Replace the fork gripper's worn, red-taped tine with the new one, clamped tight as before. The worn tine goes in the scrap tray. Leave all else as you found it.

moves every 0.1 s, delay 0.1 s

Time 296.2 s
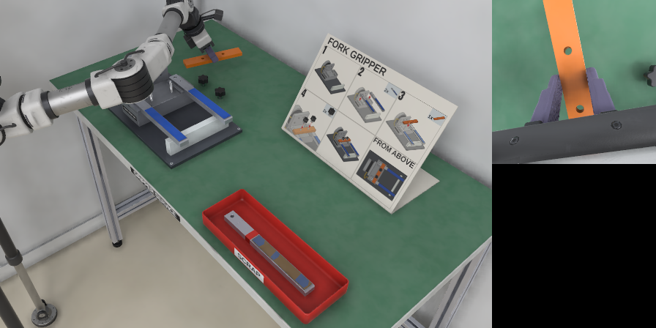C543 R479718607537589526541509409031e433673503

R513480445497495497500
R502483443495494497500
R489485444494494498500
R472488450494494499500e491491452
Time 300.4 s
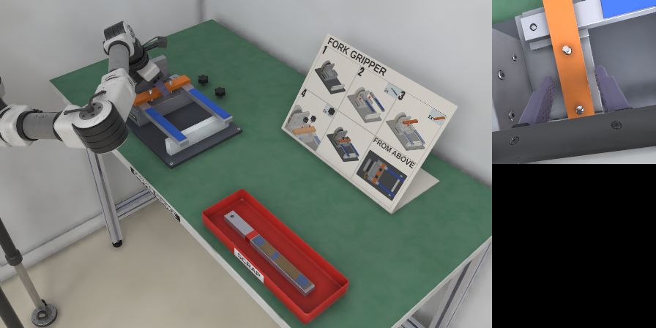C543 R440720566534590528563500423050e426669459

R507475502496494500500
R515469506492487500500
R532472515489479498500
R548482522487473495500
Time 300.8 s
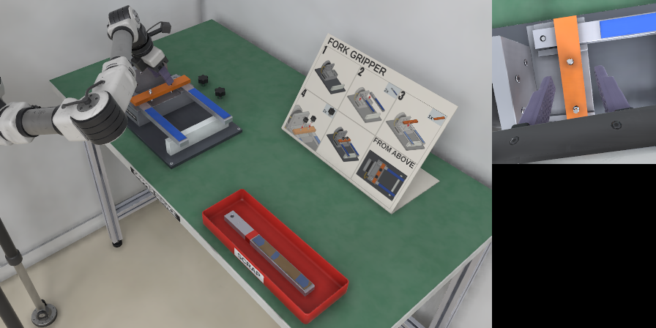C543 R446709568530592524575493435050e426664464

R557497526487470494500
R558509526488470494500
R555521525487470498500
R551529523486471503500
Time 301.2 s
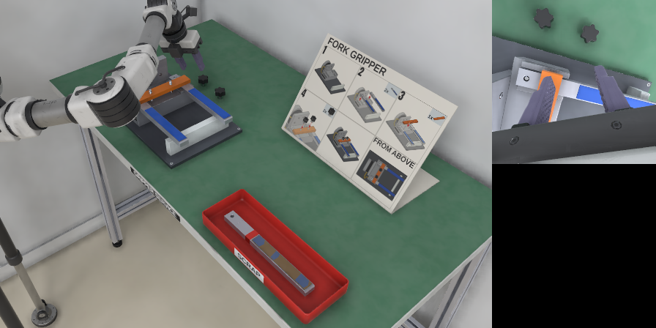C543 R469711579526595519594479474050e431667481

R541536518485474510500
R529538512485479514500
R515534506487485513500
R506527502491491510500
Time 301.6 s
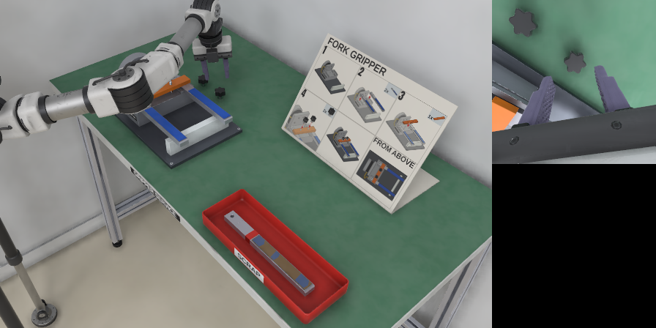C543 R482724584505600504600495507050e434676504

R502516500495496506500
hold
R500501500
hold
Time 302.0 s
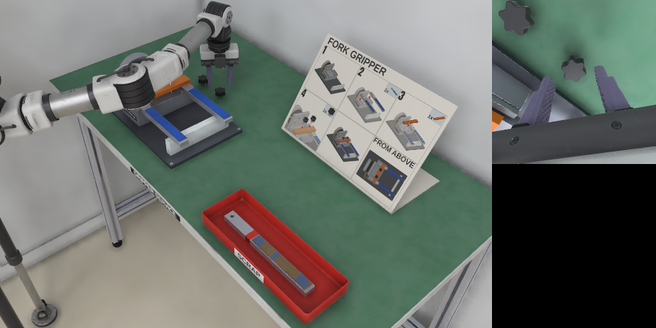C543 R482728584499600500599501511050e433678509

R500502500
R500509500
R499517500
R500521500
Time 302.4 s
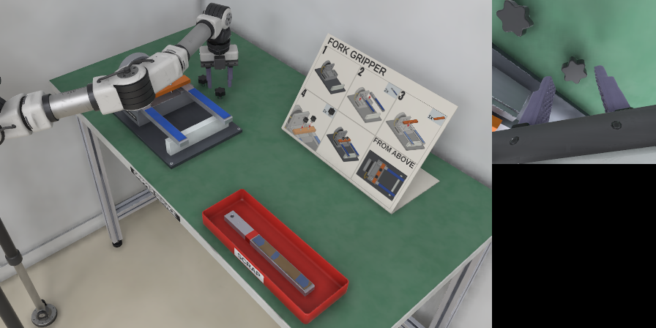C543 R482732584500600500599500511050e434680508

R500520500
R500515500
R500510500
hold
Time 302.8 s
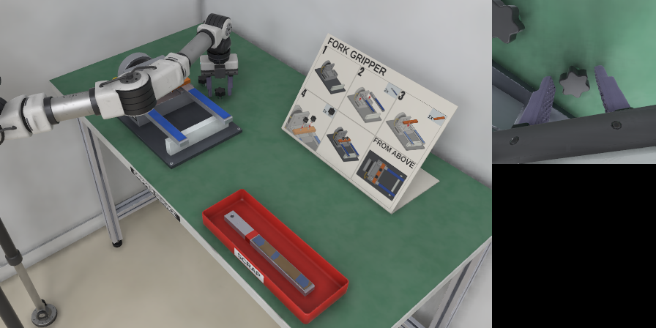C543 R482738584500600500599500510050e434683508

hold
R500500500500500500460
R500500500500500500460
R500500500500500500460
hold
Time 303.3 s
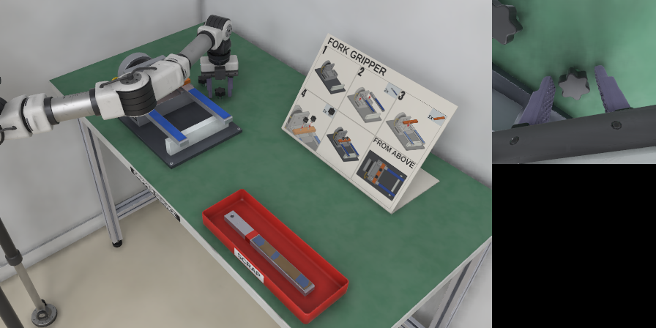C543 R482739584500600500599500510038e434683508

R500500500500500500462
hold
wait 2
R500494500
R499486500500499499500
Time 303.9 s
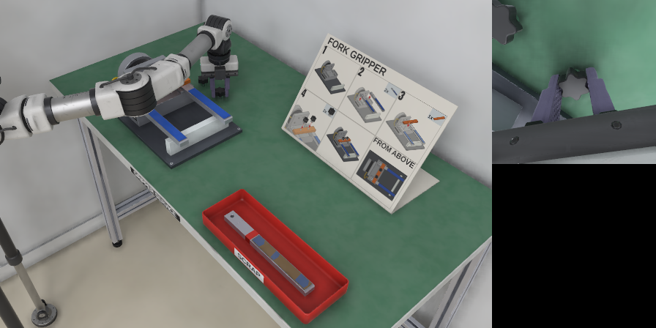C543 R482738584500600500599500510031e434683508

R498473499502492497500
R496463498503485494500
R491457496504475492500
R484458495503467490500
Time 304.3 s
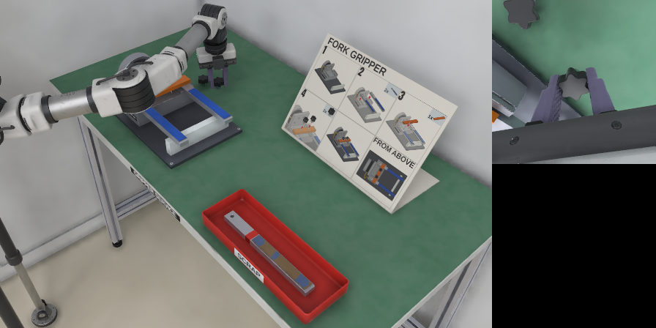C543 R480725583507600504595492530031e434675502

R479464493502462490500
R476471492500462492500e498489473
R475479491497462494500
R474483490495461495500
